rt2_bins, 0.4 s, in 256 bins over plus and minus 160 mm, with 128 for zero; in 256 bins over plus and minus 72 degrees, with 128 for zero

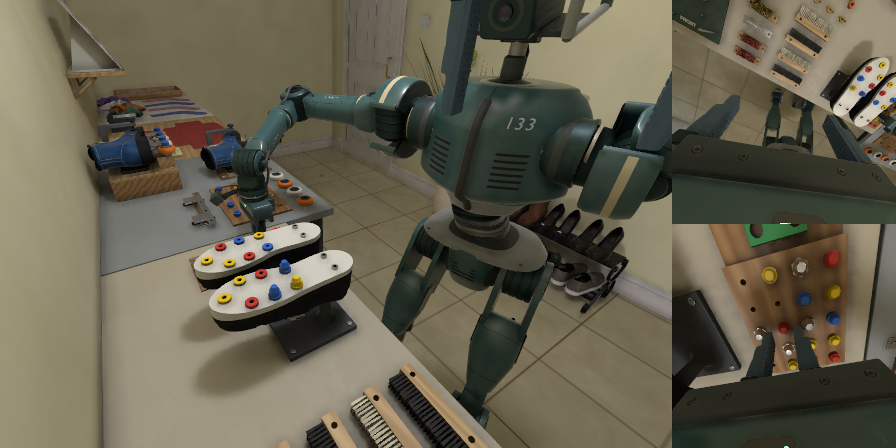R 343 -411 57, 0 1 -100, -26 -96 -1, 26. L 470 152 481, 0 0 -100, 0 -100 0, 110. Base. Camera 728 203 527, -63 -58 -52, -68 74 1

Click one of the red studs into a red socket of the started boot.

0 128 128 112 128 127 127 195 128 128 128 128 128 128 0 128 128 128
